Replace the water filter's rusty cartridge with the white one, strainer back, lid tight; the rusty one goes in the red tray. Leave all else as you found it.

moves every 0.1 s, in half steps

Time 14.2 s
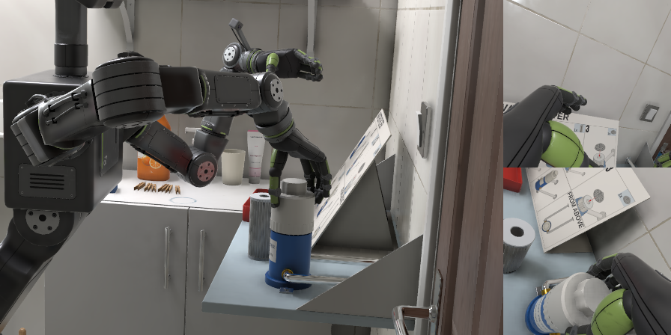C511 R521583595500600500577500564070t516506624i521591625m504590625r488582622l472586609e458529518 L524536698516537408407535498096t515512623i521394624m504394625r487393622l472396602e468598733

R500494500501506498500t500499500i500501500m500501500r500502500l500501500
R500496500502510501500t500497500i500503500m500503500r500505500l500502500
R500498500502514501500t500496500i499505500m500505500r500507500l500504499
R498500499501522498500t500484498i500513499m500515500r500514500l500512496
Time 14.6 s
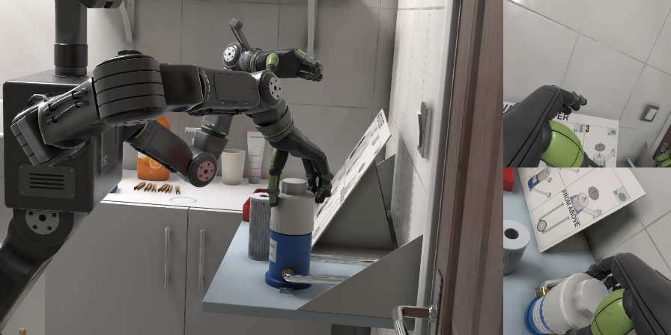C511 R522583595500600500581500559078t516501624i521595625m504594626r487587622l472589609e458528518 L524536698516537408407536498096t515512623i521394624m504394625r487393622l472396602e468598733

R498500499501534498500t500484498i500510499m500511500r500513500l500513495
R497500501502554501500t499492499i500503500m500504499r500510500
R497500501500574500500t499502501r500505500
R497498501500588500500r500503500
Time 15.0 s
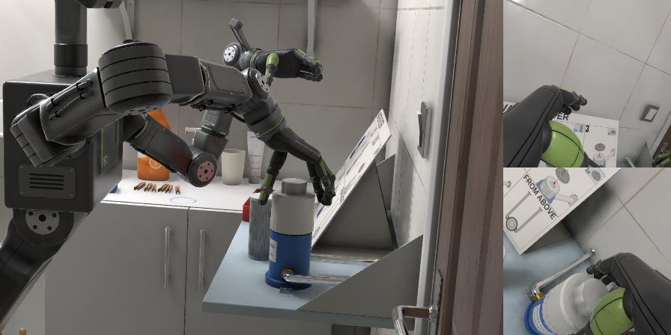C511 R522583595500600500597500524096t515488623i521603625m504602625r487601622l472601604e460523522 L524536698516537408407535498096t515512623i521394624m504394625r487393622l472396602e468598733

R497496501503598499500t500503501i500499500
R499496502501606498500
R499498502500608500500
R497500501500606500500e547472598
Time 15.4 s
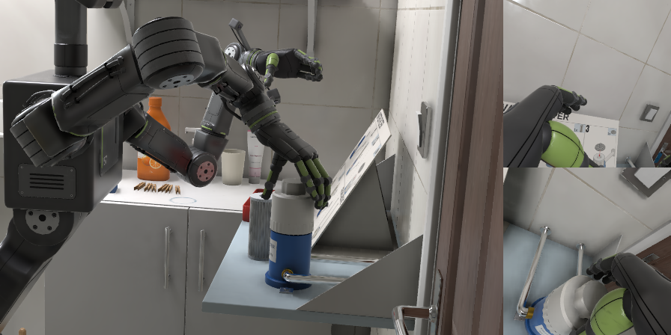C511 R522583595500600500586500449096t515491624i521602625m504602625r487603622l472601604e470515539 L524536698516537408407535498096t515512623i521394624m504394625r487393622l472396602e468598733

R496500500500606500500
R496498500502608501500
R495500497502608501500e529500580
R495500497502606501500
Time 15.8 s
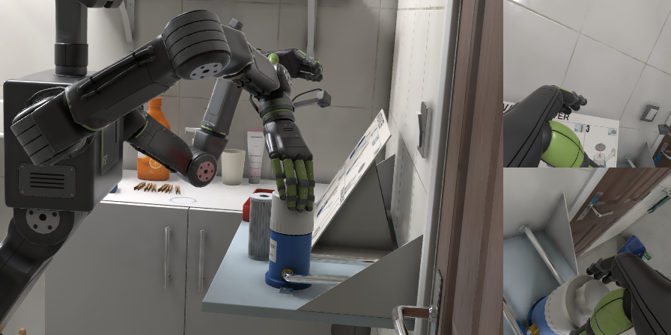C511 R522583595500600500522500403096t515491624i521602625m504602625r487603622l472601604e479513557 L524536698516537408407535498096t515512623i521394624m504394625r487393622l472396602e468598733

R497496498501606498500
R497498498500606500500e523524544
R498500499502604501500
R498500499503604499500
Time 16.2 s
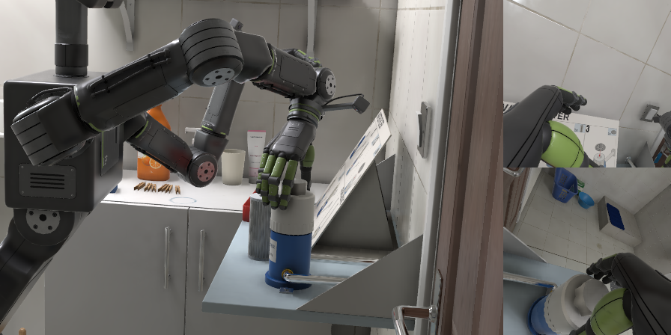C511 R522583595500600500445500416096t515491624i521602625m504602625r487603622l472601604e484518566 L524536698516537408407535498096t515512623i521394624m504394625r487393622l472396602e468598733

R498500496501606498500
R496498495501606498500
R496498495501604498500e503512479
R498498496500604500500
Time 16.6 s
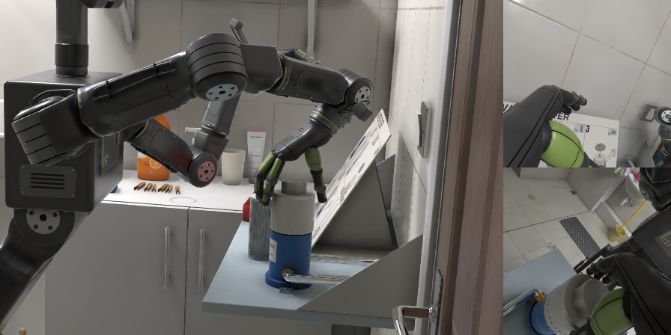C511 R522583595500600500402500481096t515491624i521602625m504602625r487603622l472601604e485522563 L524536698516537408407535498096t515512623i521394624m504394625r487393622l472396602e468598733

R497498498503606499500
R497500498503606499500
R498498496501606498500e471498420
R498498496501606498500e463504410
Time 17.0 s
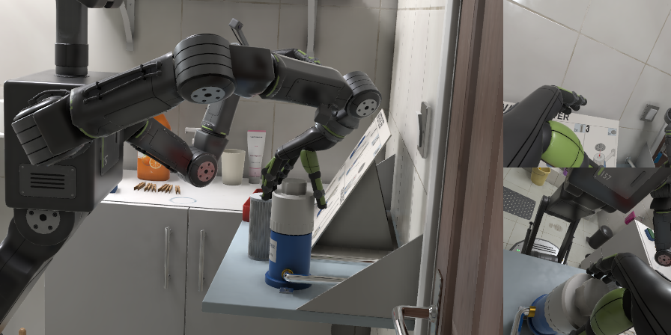C511 R522583595500600499419500558096t515491624i521602625m504602625r487603622l472601604e480522549 L524536698516537408407535498096t515512623i521394624m504394625r487393622l472396602e468598733

R497498498501604498500
R497498498501604498500e444498413
R497498498501606498500e440500418
R496498500504586498500e448500439
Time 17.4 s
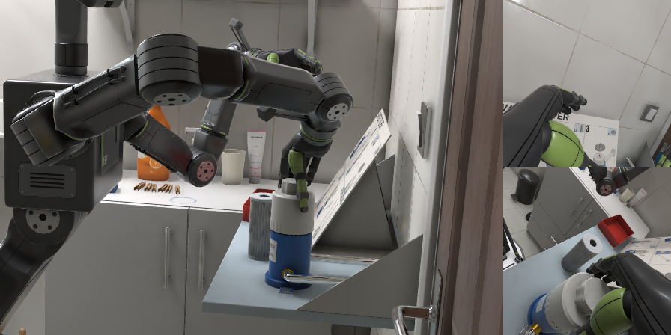C511 R522583595499600499485501599096t515491624i521602625m504602625r487603622l472601604e468521531 L524536698516537408407536498096t515512623i521394624m504394625r487393622l472396602e468598733

R496498500504544498500
R497496501
hold
hold
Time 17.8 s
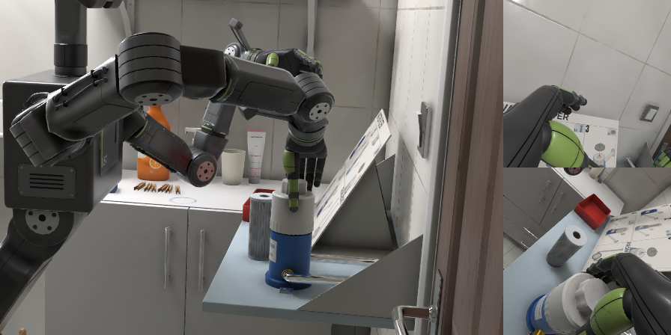C511 R522583595500600501505499600096t515491624i521602625m504602625r487603622l472601604e464521527 L524536698516537408407535498096t515512623i521394624m504394625r487393622l472396602e468598733

hold
Rt500505500i500496500m500494500r500496500l500497502
Rt500512500i500487500m500487500r500488500l501491504
Rt500511500i500488500m500487500l501491504
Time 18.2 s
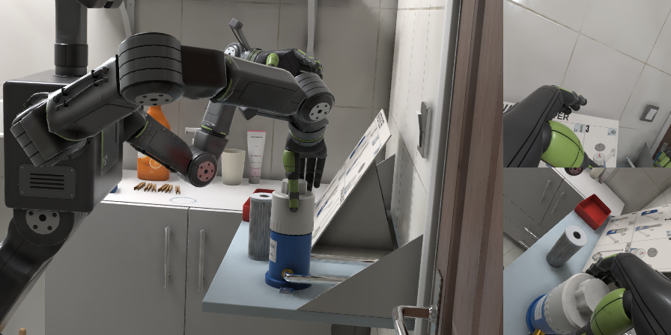C511 R522583595500600501504499600083t515497625i521596626m504596625r487597622l472598606e464521527 L524536698516537408407536498096t515512623i521394624m504394625r487393622l472396602e468598733

Rt500511500i500489500m500487501r500489500l500492503
Rt500504500i500499500m500499500r500493500l500493502
Rt500517500i500492501m500497500l500496501
Rt501536496i499482500m500492499
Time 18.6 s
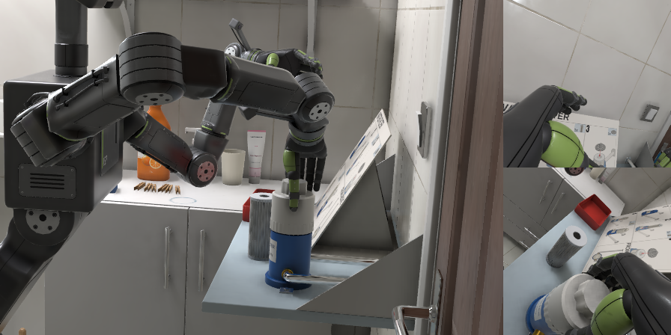C511 R522583595500600501504499600073t516503624i521591625m504591625r487586622l473588609e464521527 L524536698516537408407535498096t515512623i521394624m504394625r487393622l472396602e468598733

Rt503550489i499472498m500486498
R498498499498496499500m500485498
R500498500498458499500t504548488i499470497m501483498r500498500l500498500
R499498502497414501500t503548488i499469497m501482498
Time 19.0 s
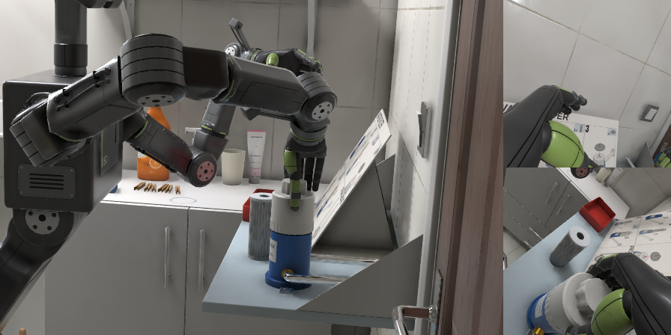C511 R522583595500600500491500600070t516506625i521592625m503591625r487585622l473587609e467523529 L524536698516537408407536498096t515512623i521394624m504394625r487393622l472396602e468598733

R497498501499394502500
R497498501499390502500
R496498500497388501500
R496498500498388499500r500494499
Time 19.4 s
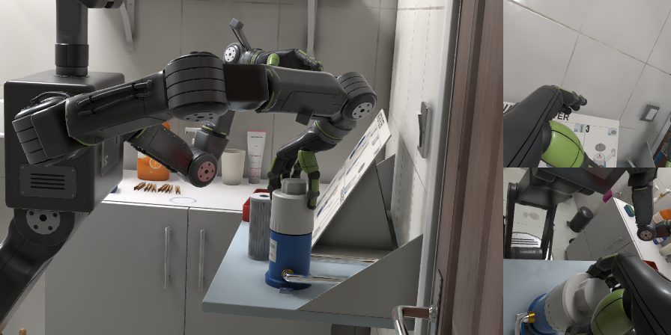C511 R522583595500600500422500562070t516506625i522592625m504591625r487585622l473586609e481529544 L525536698516537408407535498096t515512623i521394624m504394625r487393622l472396602e468598733

R496498500497388501500
R494498499497390501500e525492583
R494498499498390499500r501497500e508462577
R495496497498388499500e495448567
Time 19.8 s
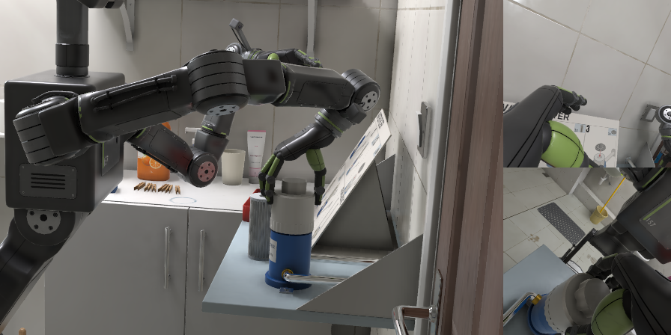C511 R522583595500600501401500484070t516506625i522591625m504590625r487583621l473586609e486526560 L524536698516537408407535498096t515512623i521394624m504394625r487393622l472396602e468598734

R495496497497388501500
R495496497497388498500e490470520
R496496495498388499500
R499496495498388499500
